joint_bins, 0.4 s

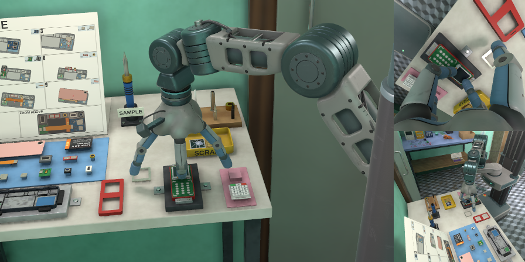R joints 27 -68 34 72 0 74 51, 553 234 43, 0 0 -100, 99 -17 0, 24, tips 0 -21 157, 98 0 155, 0 22 158, -98 0 156. Torso joints 457. Base. Camera -378 407 705, 83 -19 -52, -25 -97 -4

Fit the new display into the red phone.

128 128 127 128 128 129 128 57 128 114 133 145 128 118 128 145 134 111 128 117 128 128 128 128
